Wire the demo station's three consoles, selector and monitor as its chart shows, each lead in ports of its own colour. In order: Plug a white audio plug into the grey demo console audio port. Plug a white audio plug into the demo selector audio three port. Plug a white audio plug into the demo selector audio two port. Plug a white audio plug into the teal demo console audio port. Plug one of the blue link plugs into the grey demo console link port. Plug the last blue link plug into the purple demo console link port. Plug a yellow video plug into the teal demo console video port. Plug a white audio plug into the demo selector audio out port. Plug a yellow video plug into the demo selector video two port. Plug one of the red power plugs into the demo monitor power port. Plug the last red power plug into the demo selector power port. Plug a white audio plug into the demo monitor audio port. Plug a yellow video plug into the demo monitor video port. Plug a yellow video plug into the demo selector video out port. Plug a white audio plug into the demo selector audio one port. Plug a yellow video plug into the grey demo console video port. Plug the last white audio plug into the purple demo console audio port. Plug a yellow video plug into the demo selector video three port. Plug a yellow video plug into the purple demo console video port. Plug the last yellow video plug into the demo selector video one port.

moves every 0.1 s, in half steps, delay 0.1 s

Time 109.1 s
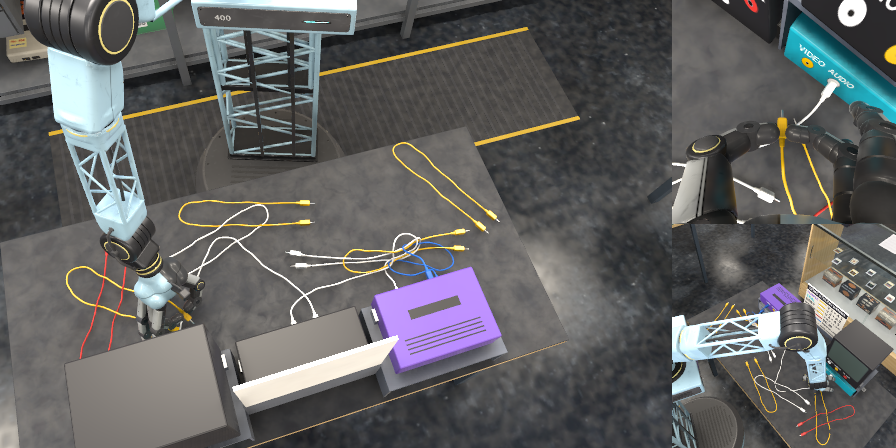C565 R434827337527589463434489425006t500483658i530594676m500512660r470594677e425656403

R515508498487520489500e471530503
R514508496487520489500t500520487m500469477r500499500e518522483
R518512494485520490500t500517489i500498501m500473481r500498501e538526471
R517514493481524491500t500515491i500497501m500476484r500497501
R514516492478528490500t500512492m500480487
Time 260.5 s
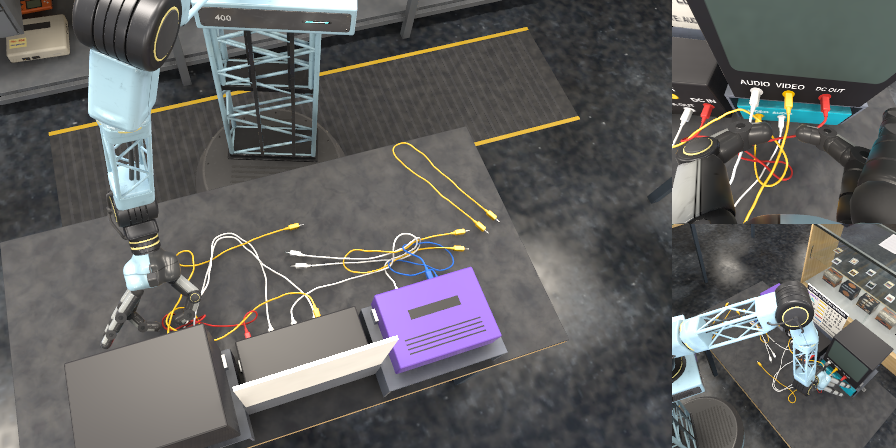C565 R431805328523562424406494467028t500473658i530624657m500525660r470625657e442652399

R540518616499450503500e472520500
R550526614498444501500e477532493
R562532605498440501500e489540485
R573534597498436501500e505544481
R584536588498432501500
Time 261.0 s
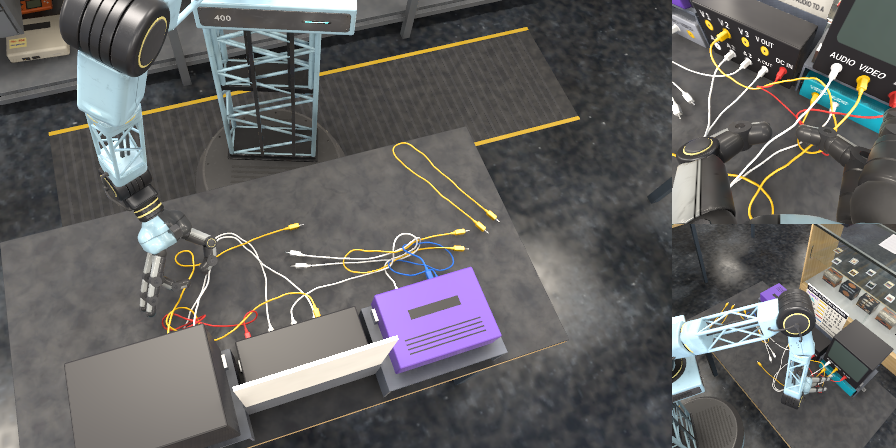C565 R444811357552562442432490428028t500473658i530625657m500525660r470625657e437655399

R591538584498432501500
R595536579498434501500
R595536579498436501500
R592536583498440501500
R588536587498444501500
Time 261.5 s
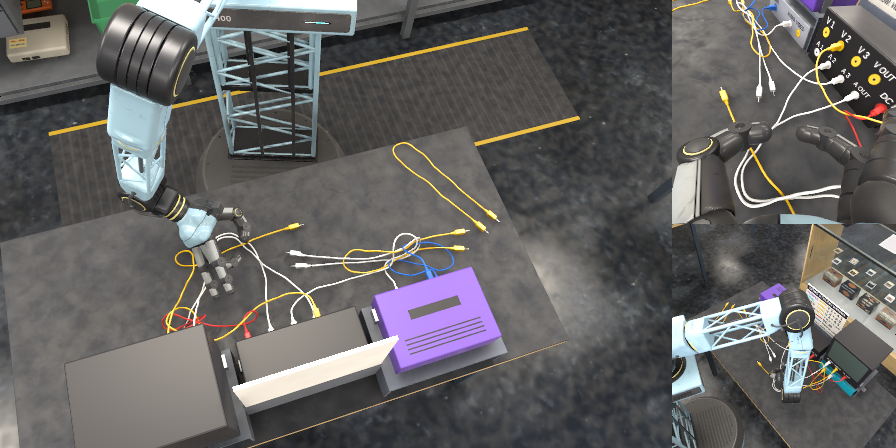C565 R469820379575562479483487402028t500473658i530625657m500525660r470625657e446664393

R579536584497452499500
R569538578499462498500
R553538559500474500500
R540540537500486500500
R524530518500492500500
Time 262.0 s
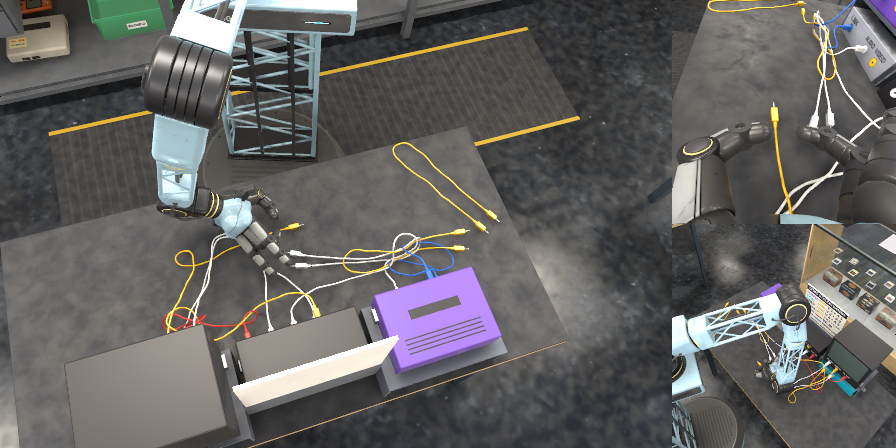C565 R487829398578562504517485403028t500473658i530625657m500525660r470625657e460673389

R510516508
hold
hold
R503502501500498500500t500502500
R524516505500488500500t500505500m500496500
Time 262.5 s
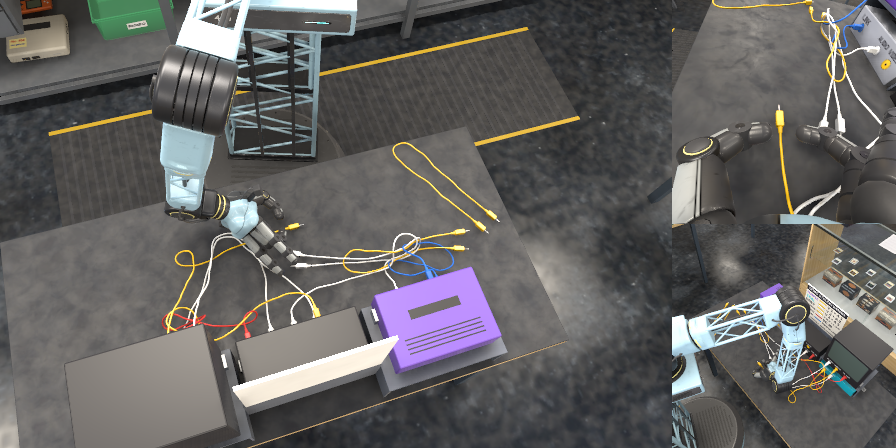C565 R489832399578562506520485403028t500473658i530625657m500525660r470625657e462677388

R541530511500480500500t500506500m500495500
R534532510500484500500m500495500
R513524506t500503500m500495500
R499518503t500502500m500495500
R498514501t500503500m500495500
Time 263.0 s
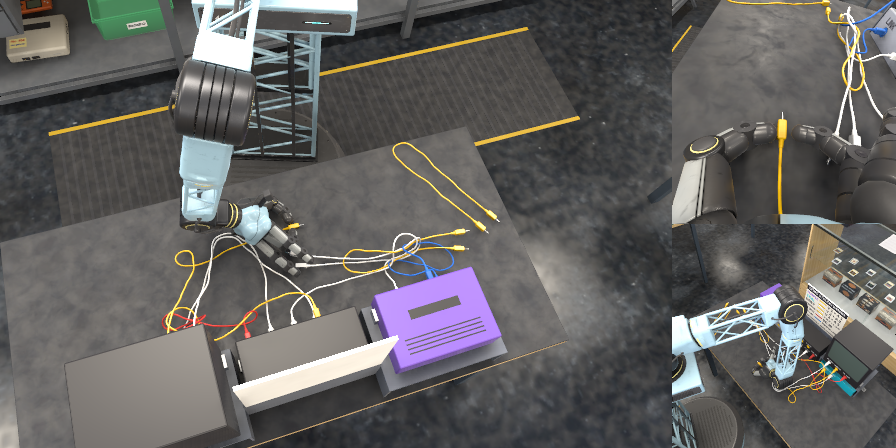C565 R495838401577562515530485406017t500479658i530625657m500519660r470625657e468682386

R501508502t500503500m500495500
Rt500504500m500495500
Rt500504500m500495500
Rt500503498i500499501m500494497r500499501
Rt500510493i500494505m500482488r500494505
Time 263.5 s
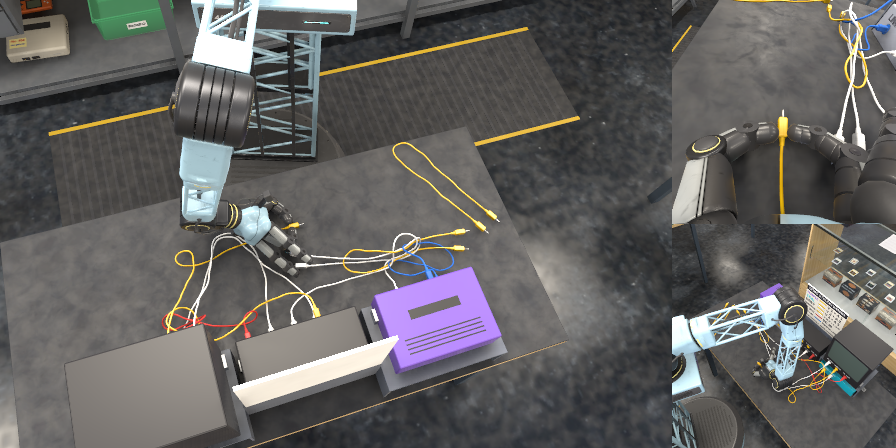C565 R495839401577562515530486406009t500482658i530625657m500514661r470625657e468684386

Rt500518488i500493506m500471478r500493506
R500504500t500520486i500493506m500469476r500493506
R500502500t500521487i500492506m500469477r500492506
R500496500i500492506r500492506
R501486502i500492506r500492506
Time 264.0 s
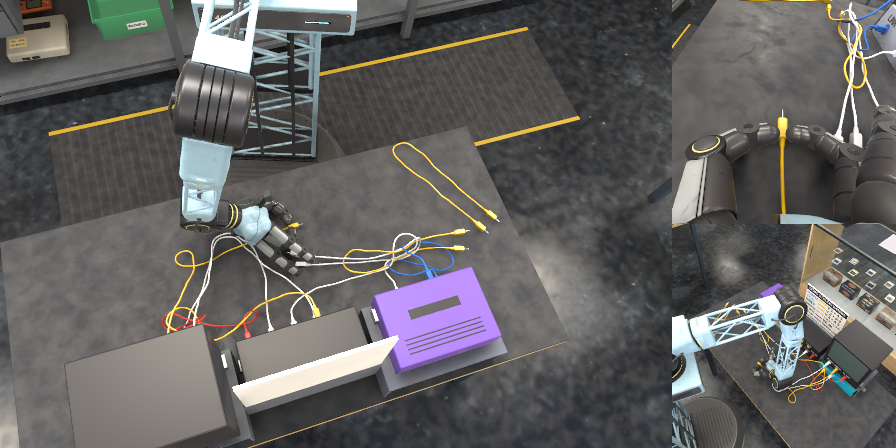C565 R495839401577562514529485406006t500483657i530615665m500512659r470619661e468684386

R499476503i500492505m500468477r500492506
R499468503t500519487i500492505m500470478r500492505
R499462503t500516490i500492505m500474483r500492505
R501464502t500513493i500492505m500478487r500492505
R501478502t500510495i500492504m500483491r500492505
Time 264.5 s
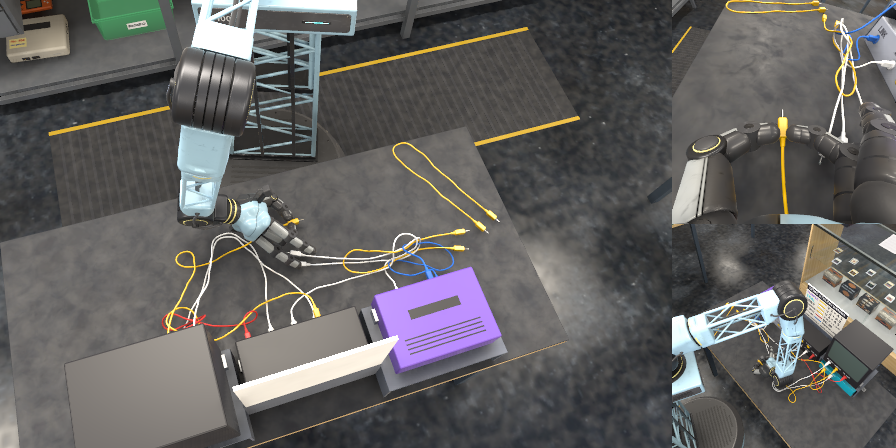C565 R495831401577562514529485406006t500483657i530604673m500512659r470607670e468677387

Rt500509495i500497501m500484491r500492505
Rr500492504
Ri500499500r500495502
R498498501
R493486492500502500500i500497501r500498501
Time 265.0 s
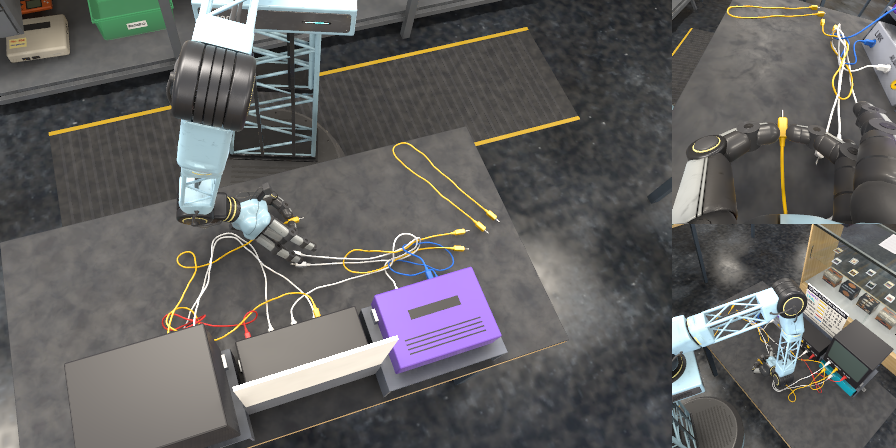C565 R495829401577562514530485406006t500483658i530598675m500512660r470596676e469674388

R486474480500506500500
R472464461500520500500
R460462443500538500500
R451460431500554500500
R449460428498564501500t500511494i500499500m500482490e447460517
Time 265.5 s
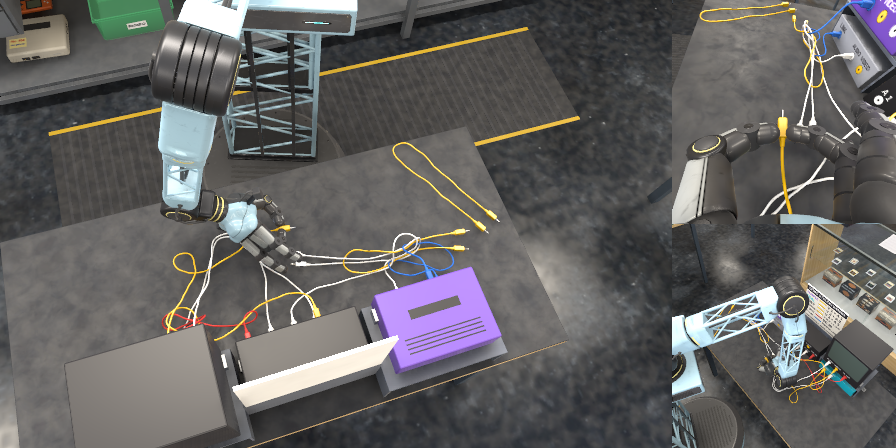C565 R488821390578562499510485402006t500483658i530595676m500512660r470595677e463667390

R454460429498570501500t500513492m500479487e457458518
R460464435498572501500t500515491m500476484e464462518
R463466436498572501500t500517489m500473481e478464518
R465470437498570501500t500519488m500471479e487468514
R484484437498564501500t500521486m500468476e498480508
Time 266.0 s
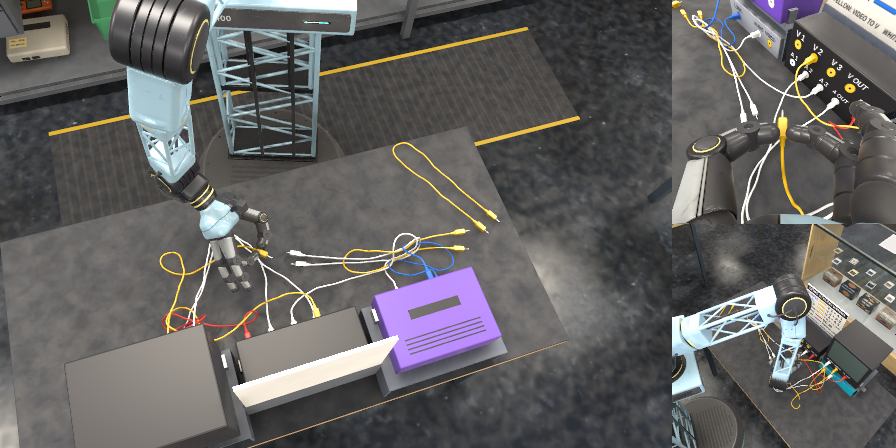C565 R476811370562563452450485415006t500483658i530594676m500512660r470595677e453655395

R501500434498560501500e518496499
R514512436498556501500
R523518436499552503500
R529522434501550502500
R530524436501546502500
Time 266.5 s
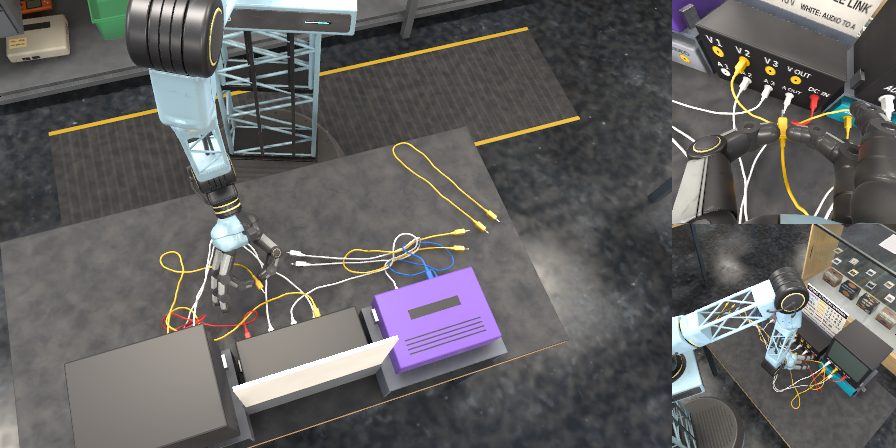C565 R477812351530563428414484451006t500483658i530594676m500512660r470595677e458653395

R528526442499538503500
R525522451499526503500
R517520462499516503500e543524491
R510514478e528518493
Re511510496
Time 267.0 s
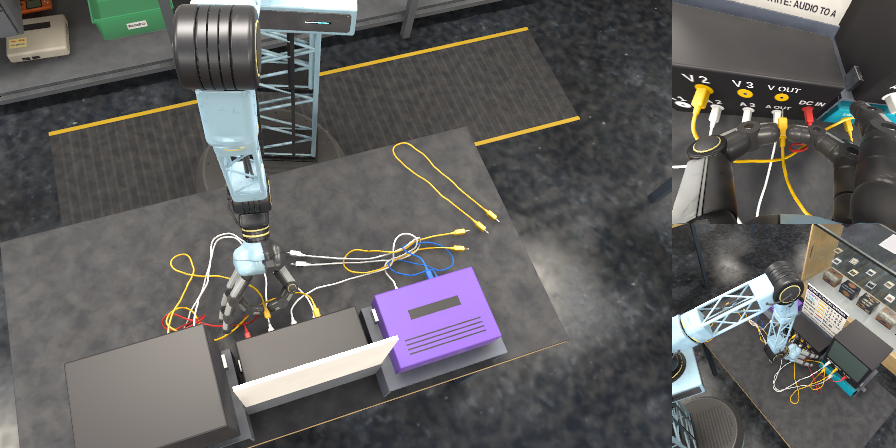C565 R482818337511563423405484474006t500483658i530594676m500512660r470595677e472658393

R501500502500500500500t500519487i500499501m500470478r500499500
Rt500516490i500495502m500475483r500497501
Rt500512492i500492503m500479487r500495502
Rt500510494i500504499m500483490r500504498
Ri500518491r500519490
